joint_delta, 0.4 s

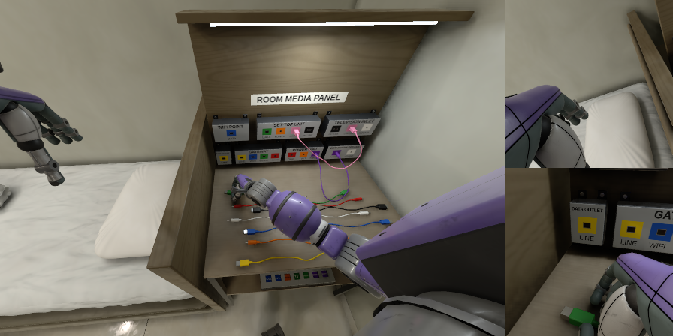R joints 28 23 -23 93 7 -45 66, 540 -149 803, 28 45 -85, 89 -45 5, 15, tips 18 26 106, 17 68 108, 6 43 74, -10 41 66. L joints 98 45 -50 122 63 -107 61, 468 152 1187, 0 0 -100, -100 0 0, 96, tips 15 12 123, 21 -106 124, 4 -106 125, -13 -107 122. Torso joints 484. Base. Head -27 46. Camera 131 -36 1376, 62 -31 -72, -45 -89 0

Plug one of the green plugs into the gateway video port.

R501495499481498516498499t500500500i500500500m500501499r500500499 L500500500499500500499500 B500500500
